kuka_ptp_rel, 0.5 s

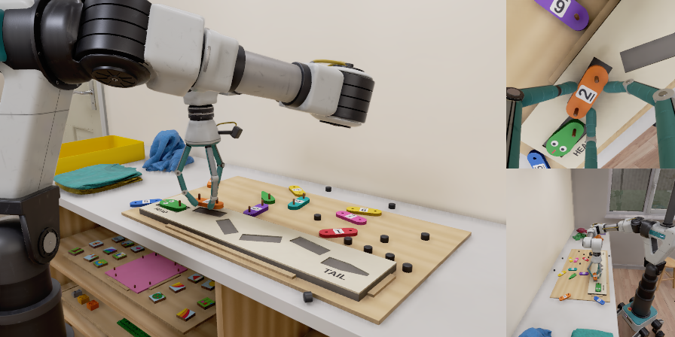R joints 64 57 -68 117 -105 95 78, 416 -202 54, 0 0 -100, -93 38 0, 40, tips 0 -27 200, 23 13 199, -22 13 199. Torso joints 340. Base. Camera -555 -499 409, 95 17 -26, 17 -98 -2

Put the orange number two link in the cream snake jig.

PTP_REL {A1 -0.14, A2 0.18, A3 0.05, A4 0.06, A5 -0.07, A6 -0.30, A7 -0.06}
GRIP(24.9)
SET_middle({middle_x -0.9, middle_y -0.9, middle_z 0.6})
